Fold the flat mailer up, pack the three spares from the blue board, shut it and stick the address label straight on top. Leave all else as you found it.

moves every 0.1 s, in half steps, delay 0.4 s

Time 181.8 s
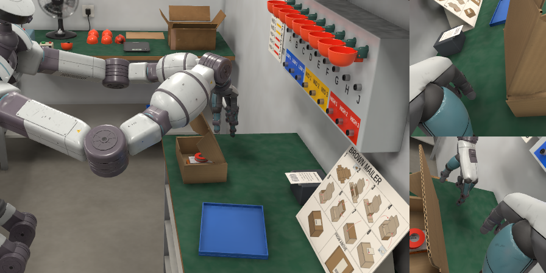C524 R529682688502600493553505585068t522498653i521619655m509554593e447665595 L535716748494600496442500582061t521498653i521387655m508446593e419680796

R495490561496514505500e514474556 L501500497
R496494534499508503500
hold
hold
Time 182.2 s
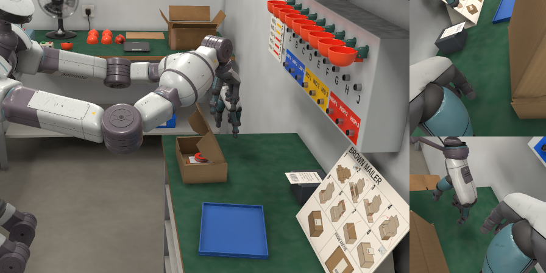C524 R528678710490599488567515573068t522498653i521619655m509554593e453659614 L535717748495600497442499581061t521498653i521387655m508446593e419680797

hold
hold
Rt500499500i501501500m499500505
Rt500495500i504505500m499504524
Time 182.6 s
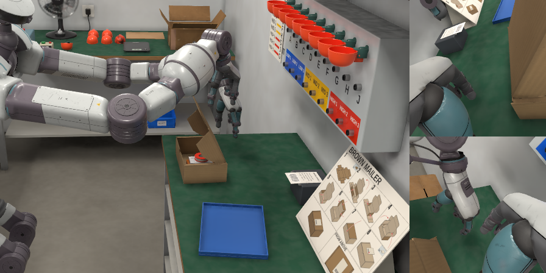C524 R527677716487598488570518569068t522498653i521619655m509554593e453657618 L535717748495600497442499581061t521498653i521387655m508446593e419680797

Rt500491499i506509499m497529550
Rt500490499i507509499m498558552
Rm499569534
Rm500547511
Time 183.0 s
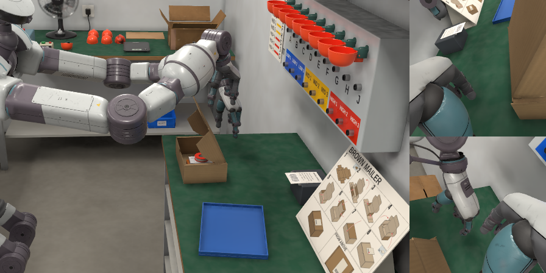C524 R527677716487598488570518569069t522497653i522619655m508554597e453657618 L535717748495600497442499581061t521498653i521387655m508446593e419680797

Rm500523501
Rm500507499
hold
R496502501
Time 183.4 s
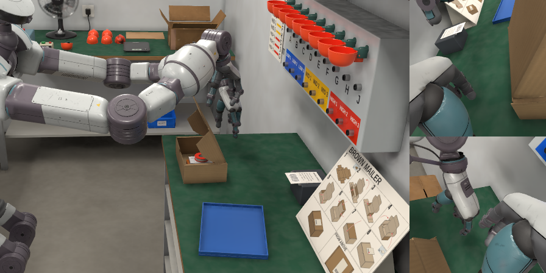C524 R527677716487598488570518569116t521487652i530628654m506617655e453657618 L535717747495600497442499581061t521498653i521387655m508446593e419680797

R483510500
R463520496
R443530490502500496500
R433534490506500494500
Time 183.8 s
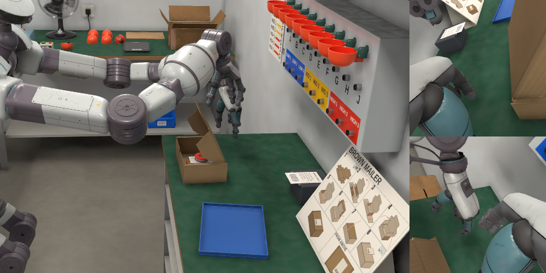C524 R527677716487598488570517569119t522486652i530628654m506630654e453657618 L535717747495600497442499581061t521498653i521387655m508446593e419680797

R439536488505500497500
R447538490503500498500e483534456
R452540494503500498500e484526458
R451546492503500498500e480536460 L502502489498504501500
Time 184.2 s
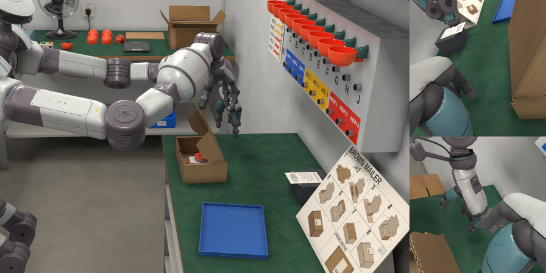C524 R520681715489599488570516569119t521486652i530628654m506630654e452662612 L536717748495600497442499581061t521498653i521387655m508446593e419680797

R444564489505500497500e474550455 L504506452498516501500
R444580489507500496500e466558450 L505508415498528504500
R452590489507500496500e465558456 L506512397499532506500
R464588490507500496500t501501500e467554462 L509508395499532506500
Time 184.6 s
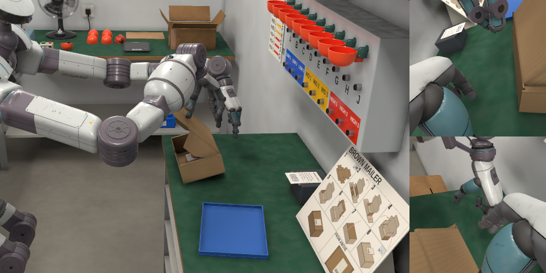C524 R507689713493599492571511570119t521486651i530628654m506630654e447671600 L535717747495600497442499582061t521498653i521387655m508446593e419680796

R472586495508500494500t501501500 L506512397499534506500
R481576496510500491500 L502510407497532507500
R489550495514500486500 L497506425498524508500
R496528493518500480500 L490508449498516511500
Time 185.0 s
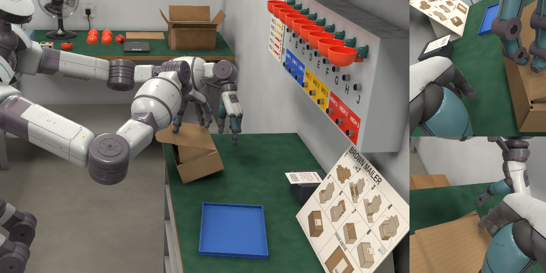C524 R497705711496600496571506570119t521486652i530628654m506631654e441683591 L536718730492600497459500591061t521498653i521387655m508446593e428678780

R501520494518500480500t501501499 L484506472496508512500
R507522496518500483500t500504500m500499500 L483508490496502512500
R513524498516500484500t499507502m500499501 L486508500498500511500
R514522500513500487500t502507502 L490508499499500510500
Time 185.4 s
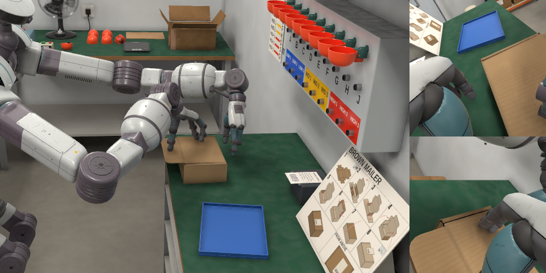C524 R493718710504600504571494570119t522487651i530628654m506631654e433692583 L536720712485599497478500598061t521498653i521387655m508446593e435672761

R512516499510500491500t500507502
R499512498
R475506495m500501499
R452502494e478508474
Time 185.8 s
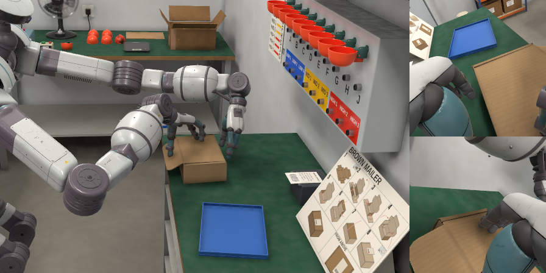C524 R494720710514598514570480569119t522485650i530628654m506630654e429697579 L533721710478597495480500598061t521498653i521387655m508446593e435673759

R443502490506500494500e470510467
R447504490507500493500
R470510491507500493500 L499500498
R495510496506500494500
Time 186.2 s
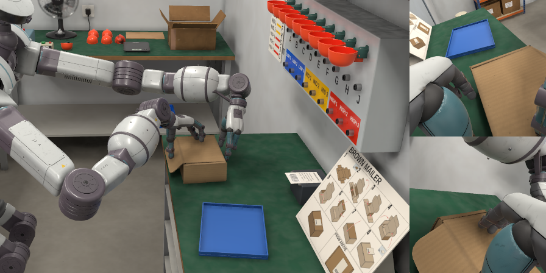C524 R491720709517597518569475568118t522490652i530628654m506630655e425699575 L532722710476597495481500598061t521498653i521387655m508446593e435672758

R513508501t499496500
R521498503502500499500t499495500i500501500
R520480501502500496500t499495499i500502499
R516464502506500494500
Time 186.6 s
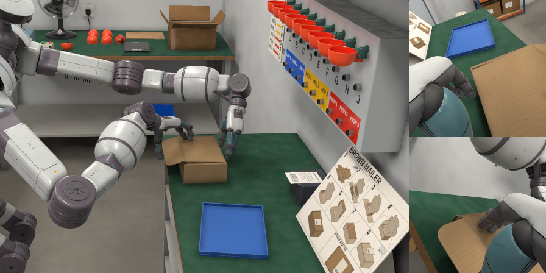C524 R483721708521595521568470567117t522492652i530628654m506631654e420701571 L532722709476597495481500598061t521498653i521387655m508446593e435672758

R513456501506500494500i500501500
R514458500
R519462504 Lt502499500
R522468504498500501500t498504501 Lt503499500
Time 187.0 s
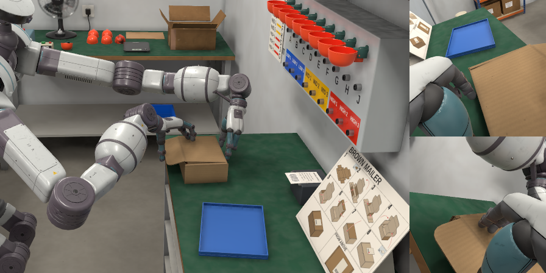C524 R486720708523594523567467566119t522486652i530629654m506631654e420702571 L532722710476597495481500598061t521498653i521387655m508446593e435672758

R515480504
Rt497507502 Lt504499500
R504500499500498500500t497507502
Rt497508502 Lt505499500i501501500
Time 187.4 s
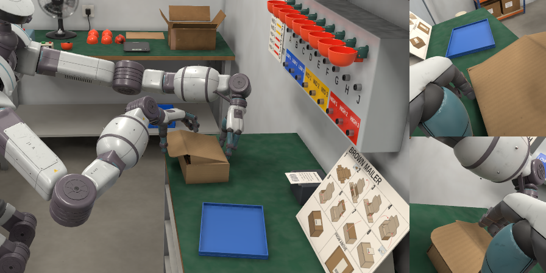C524 R488711708526593525566464565119t523483650i530630653m506631654e422699571 L532722710476597496481500598061t519498653i521387655m508446593e435672758

Rt497509502
Rt496510502 Lt505499501
Rt496510502 Lt506499501
Rt496507501 Lt506498501
